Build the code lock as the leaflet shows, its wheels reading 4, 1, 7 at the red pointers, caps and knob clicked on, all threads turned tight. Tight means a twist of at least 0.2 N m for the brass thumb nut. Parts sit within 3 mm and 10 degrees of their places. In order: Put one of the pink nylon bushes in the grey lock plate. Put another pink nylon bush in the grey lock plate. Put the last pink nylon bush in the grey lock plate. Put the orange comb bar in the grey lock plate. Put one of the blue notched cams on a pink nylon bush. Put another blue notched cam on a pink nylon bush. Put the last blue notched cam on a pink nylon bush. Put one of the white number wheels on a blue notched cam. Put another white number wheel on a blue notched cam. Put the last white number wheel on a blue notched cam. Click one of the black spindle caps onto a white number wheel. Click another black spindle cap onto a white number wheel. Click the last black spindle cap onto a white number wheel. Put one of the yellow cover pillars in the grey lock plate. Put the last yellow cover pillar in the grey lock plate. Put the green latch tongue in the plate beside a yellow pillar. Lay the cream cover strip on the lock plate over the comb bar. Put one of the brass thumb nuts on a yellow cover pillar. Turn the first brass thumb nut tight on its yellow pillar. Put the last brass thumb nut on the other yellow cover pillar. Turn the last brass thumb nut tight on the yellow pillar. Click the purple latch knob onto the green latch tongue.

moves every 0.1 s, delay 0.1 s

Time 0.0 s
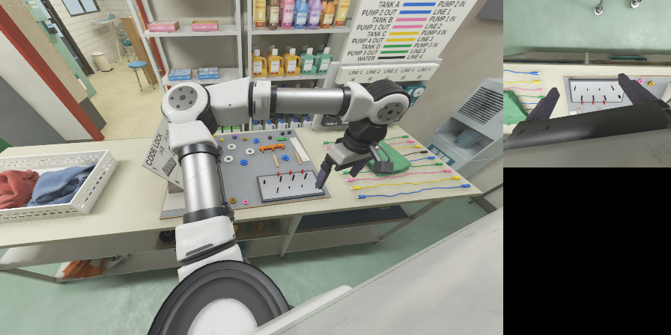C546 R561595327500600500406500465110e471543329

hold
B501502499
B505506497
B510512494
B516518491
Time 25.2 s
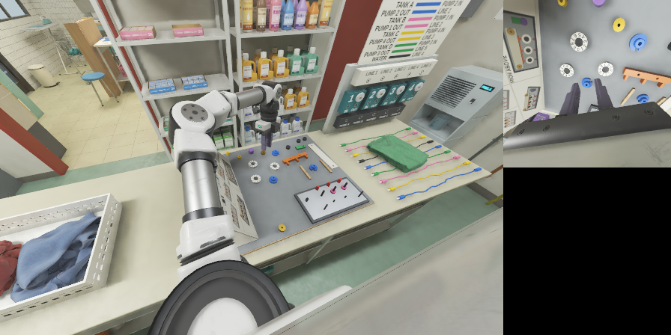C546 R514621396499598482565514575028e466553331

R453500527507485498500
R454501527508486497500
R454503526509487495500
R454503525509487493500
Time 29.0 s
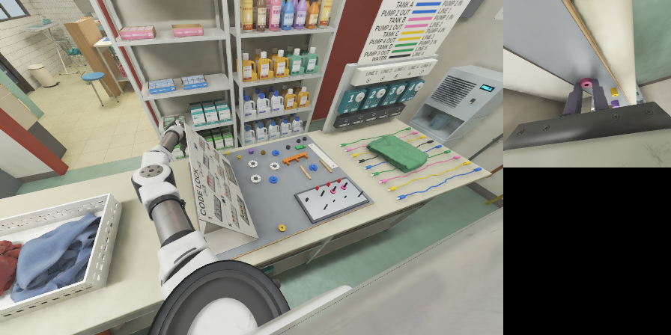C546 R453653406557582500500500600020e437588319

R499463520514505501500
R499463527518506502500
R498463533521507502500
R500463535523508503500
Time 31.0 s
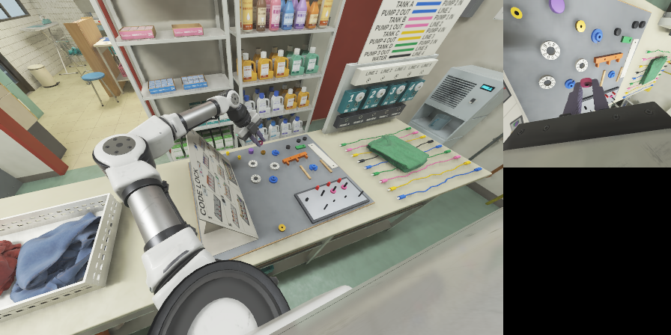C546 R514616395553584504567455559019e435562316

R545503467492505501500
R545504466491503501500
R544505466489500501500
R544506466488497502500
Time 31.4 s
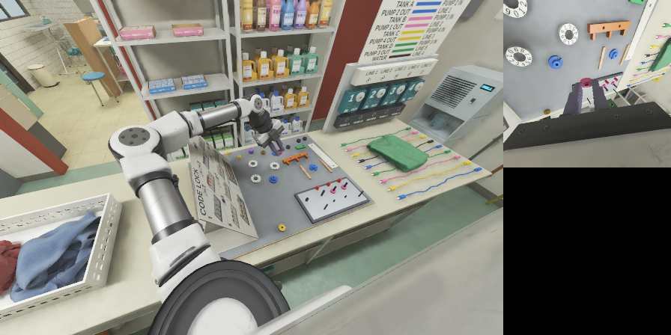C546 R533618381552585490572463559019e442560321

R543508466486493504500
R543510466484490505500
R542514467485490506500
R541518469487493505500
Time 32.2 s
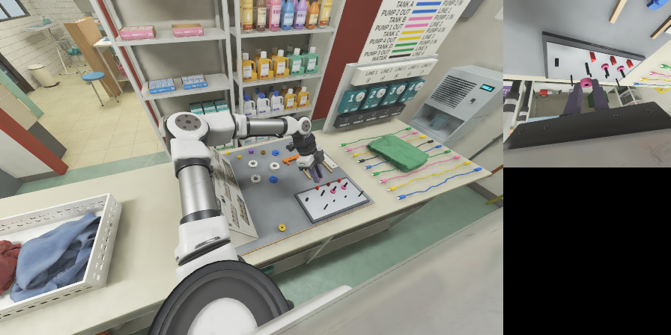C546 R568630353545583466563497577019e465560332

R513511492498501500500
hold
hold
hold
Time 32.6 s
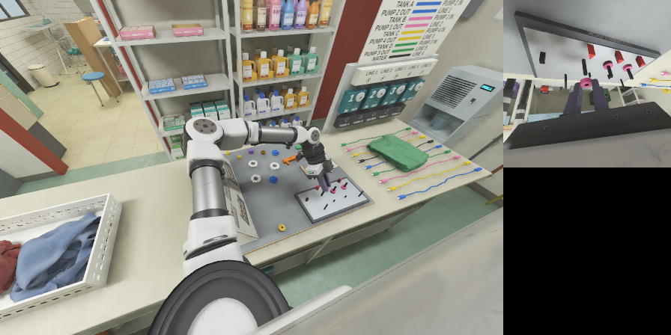C546 R575636349544581462564501577019e470564335

R500505501
R500510501
R500510500
R500508500
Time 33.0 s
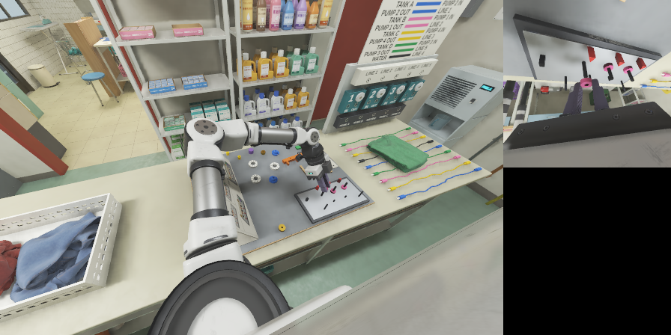C546 R575638349544581462564500576019e470565335

R500510500
R500514500
R500517500
R500517500
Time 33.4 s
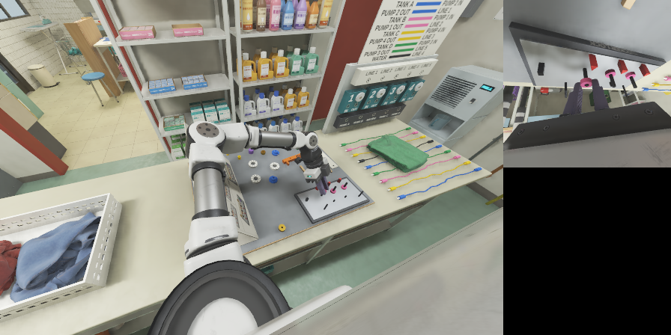C546 R575642349544581462564501576019e471568335

R500514500
R500510500
hold
hold
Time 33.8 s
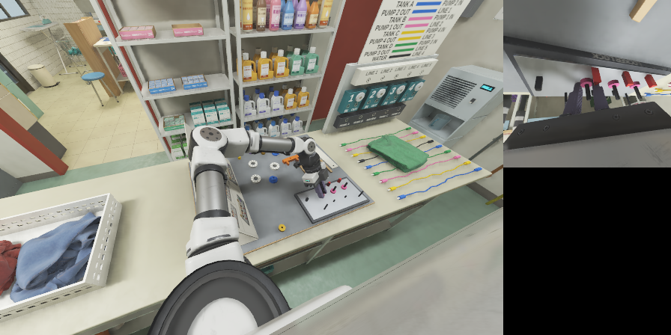C546 R575648349544581462564500576019e472571336

R500502500500500501516
hold
hold
hold
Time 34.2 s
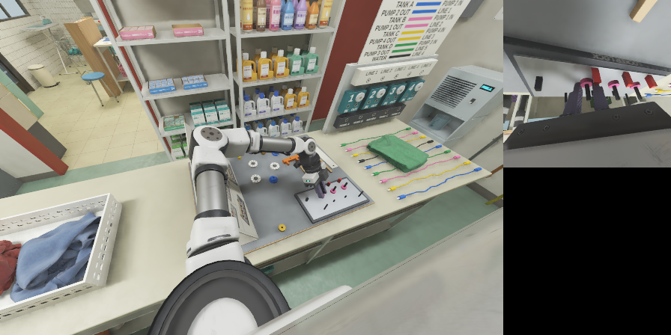C546 R575648349544582462565501576022e472571336

hold
hold
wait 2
R501484500
R500468502500499500497
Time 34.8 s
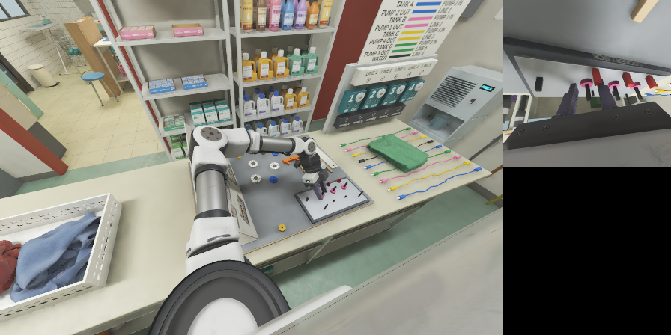C546 R575648349544582462564501576035e472571336

R497460509500495504500
R492465519499491508500
R489478531499486513500
R486492539499482516500
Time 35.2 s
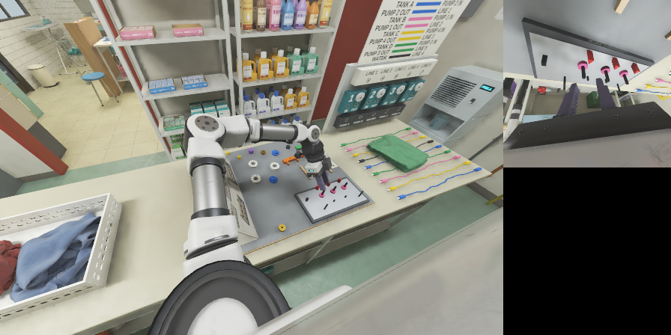C546 R573634353541584465559504581032e472560335

R485499543500479516500
R484501543501478516500
R483502543502478516500
R484501543503478515500
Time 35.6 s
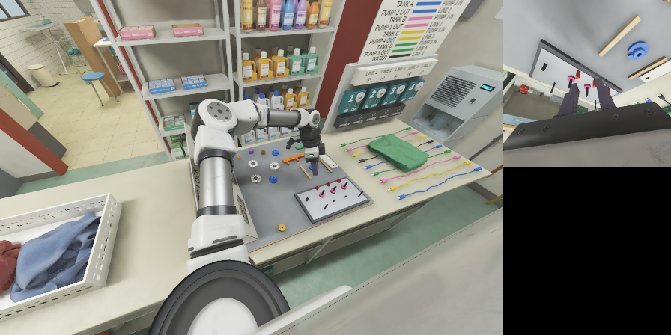C546 R567632370530592475531515594032e480553334

R484501543503477514500
R484501543504477514500
R484501544505477513500e522509503
R484501543506477512500e521514504
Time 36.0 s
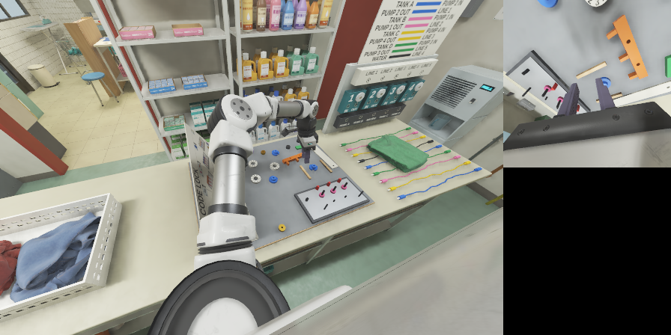C546 R561633389516598486495515599032e491551334

R484508542507477511500
R486514538507479510500
R491524524505487506500
R496530509
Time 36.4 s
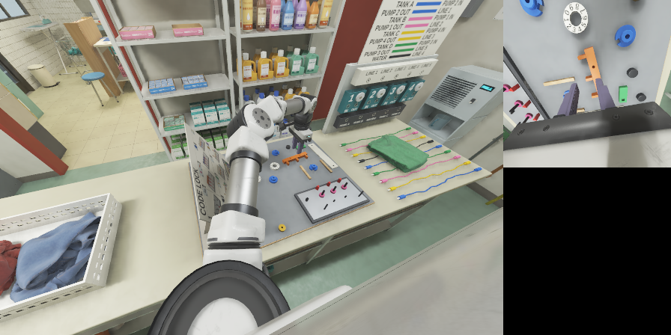C546 R554636406502600498462503592032e501558336

R499522501
hold
hold
hold
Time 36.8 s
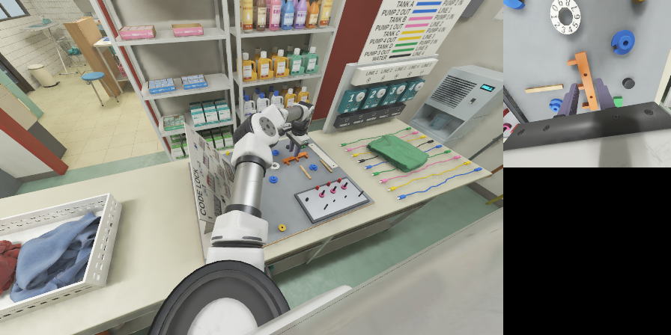C546 R553644408500600500458500591032e503563337

R500508500500500501500
R501516500
R502518500
R501515500
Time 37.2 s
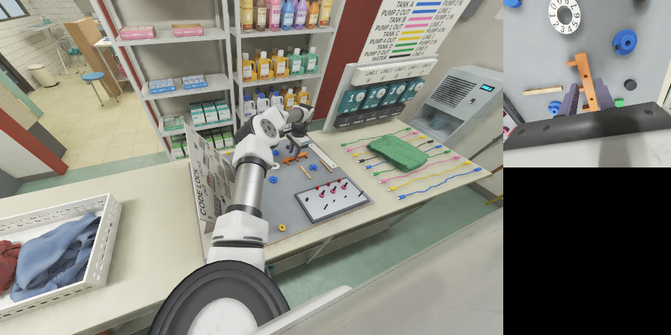C546 R554647408500600500458500591032e504565337

R500513500
R500512500
R500508500
R500503500
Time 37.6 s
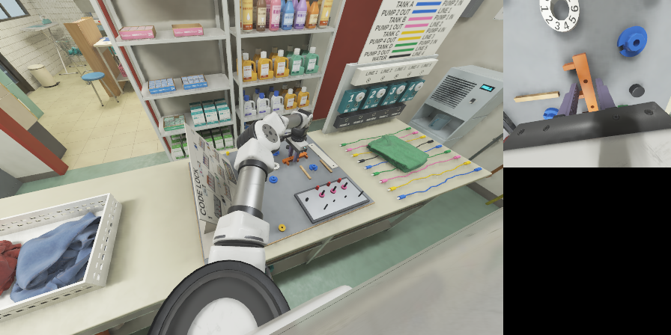C546 R554653408500600500458500591032e505569337

hold
R500500500500500500478
R500500500
hold
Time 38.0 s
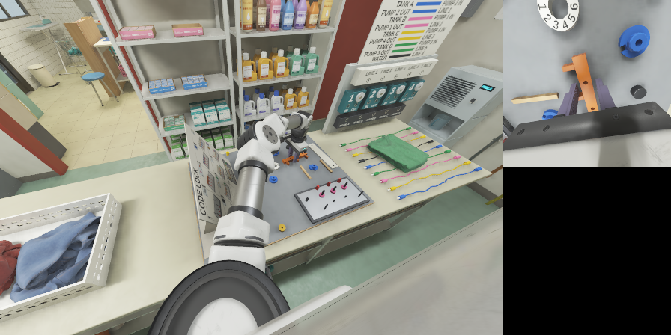C546 R554654408500600500458500591031e505569337

hold
hold
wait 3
R500484500
R501468499500502500500
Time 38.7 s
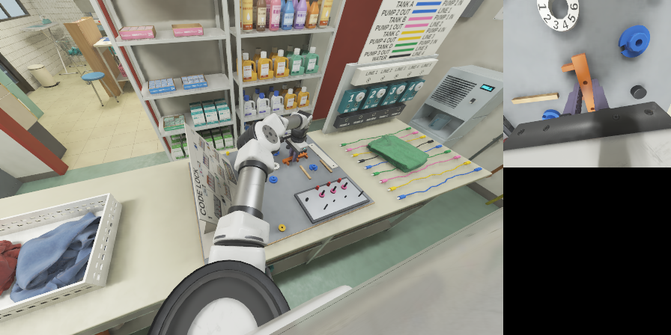C546 R554653408499600500458500591020e505569337

R506462492500512500500
R511468484499523500500
R514477480499530500500
R514486479500532500500
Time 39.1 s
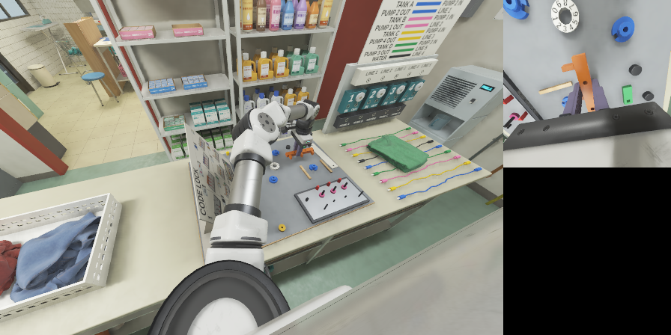C546 R557639404500600500479500598020e502560336

R514492478500532500500
R515494479499532500500
R515495479499532500500
R515497479500532500500
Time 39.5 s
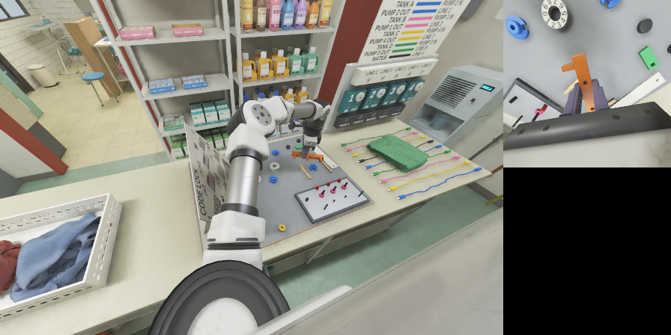C546 R563636395499600500527500596020e500555335

R514498479500532499500
R514498478499532499500
R514499478499532500500
R515499479500532500500
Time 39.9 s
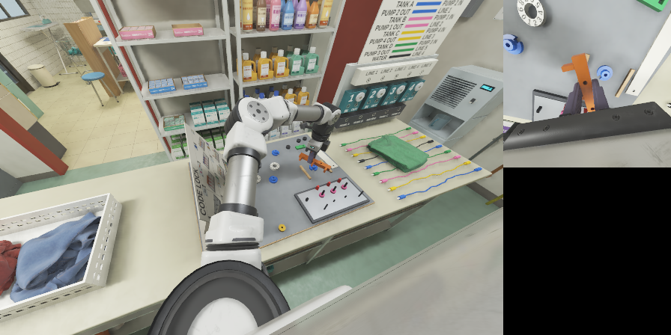C546 R569635386500600500568500573020e498553335

R515499479500532500500
R515499479500532500500
R515500478499532500500
R515500478499532500500
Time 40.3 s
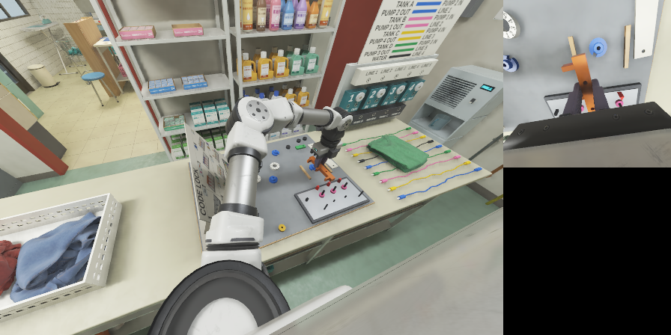C546 R575635377500600500594500534020e499552335

R515500478500532500500
R514500479500532500500e505498499
R514500479500532500500
R514500479499532500500
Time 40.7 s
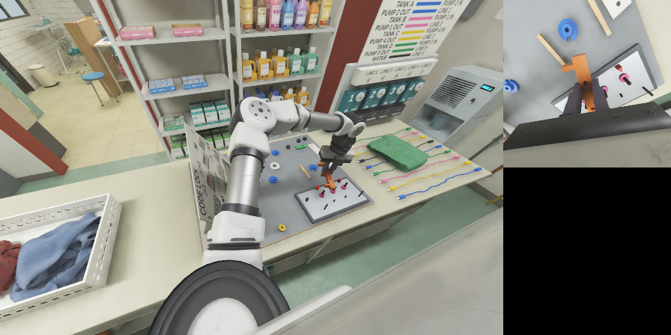C546 R581635368500600500599500487020e500553334

R515500479499532500500
R515500479500532500500
R515500478500532500500
R514500478500532500500
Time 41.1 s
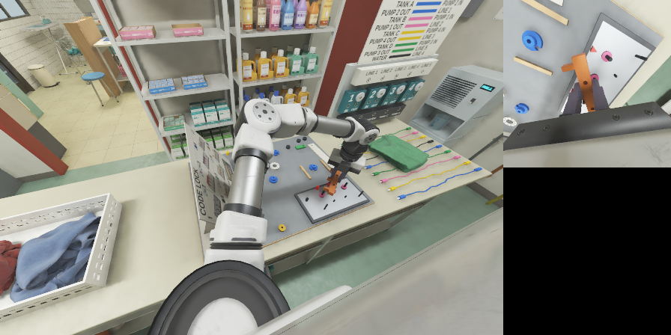C546 R587635359500600500582500443020e503554334

R514501479499532500500
R514502479499531500500
R513503482500527499500
R510503486500521499500
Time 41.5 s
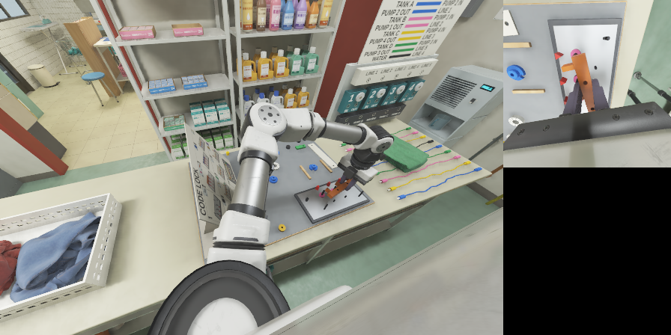C546 R593636350500600500548500412020e507556334

R505502491500512500500
R502501497
R500500500500501500500
hold
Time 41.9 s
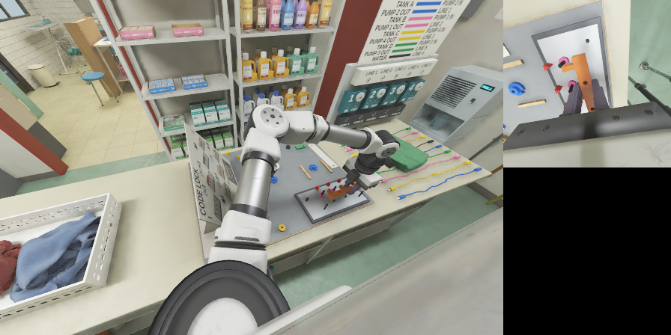C546 R595637347500600500534500406020e508557335

hold
R500507500
R500514499
R500518499
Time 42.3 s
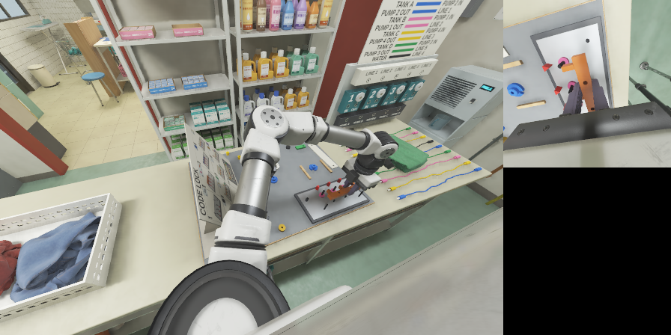C546 R595639347500600500534500406020e508557335

R500517499
R500513500
R500509500
R500508500
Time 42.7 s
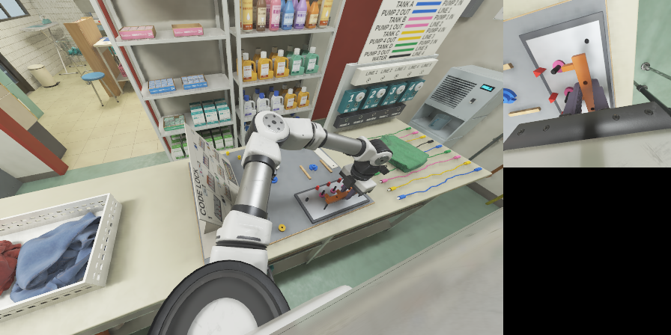C546 R595645346500600500534500406020e509561335

R500508500
R500508500
R500507500
hold
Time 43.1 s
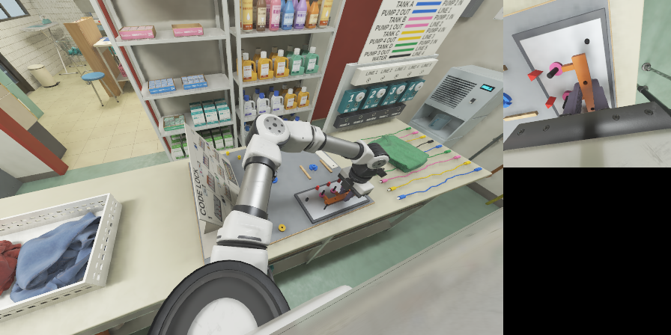C546 R595649346500600500534500406020e509563336

R500501500
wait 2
R500501500500501500513
hold
R500501499500500500500
hold
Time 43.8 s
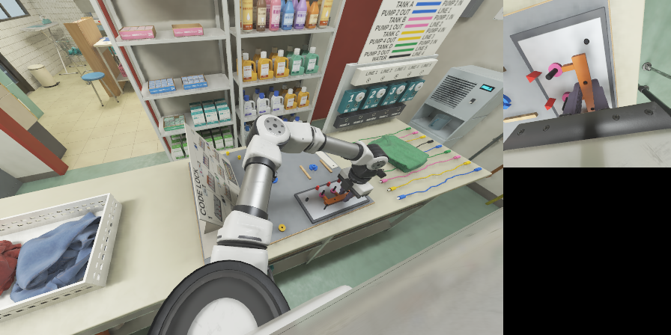C546 R595649347500600500533500406020e510564336

R500500500
hold
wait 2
R500484500
R499468503500499500503
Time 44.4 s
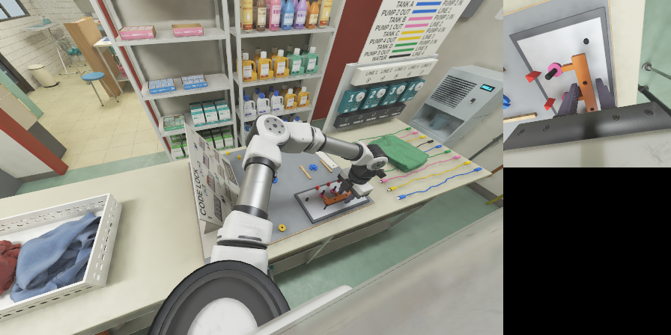C546 R595649346500600500534500406033e510564336

R494465517500496500500
R487473534500493500500
R482485545500491500500
R480494550500490500503
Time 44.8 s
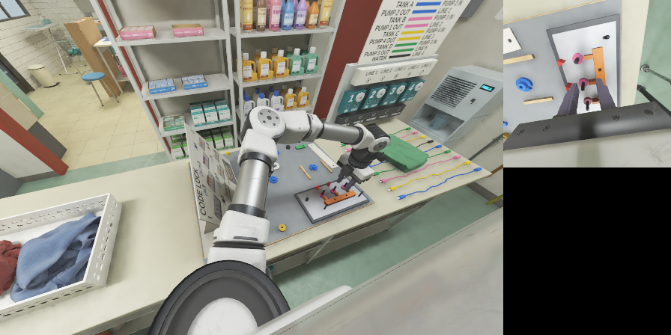C546 R592636356501600500540500408035e506558335

R480500552500489501500
R481502552500489501500
R481505552501489500500
R481509550501490500500
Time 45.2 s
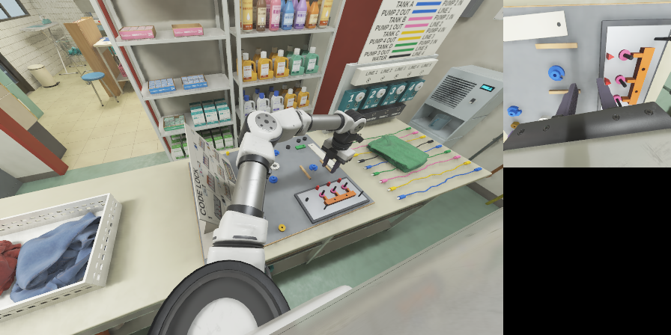C546 R583636378500600499554499416036e505561336

R484515540501492500500
R489519527501494500500
R495513514
R499505505
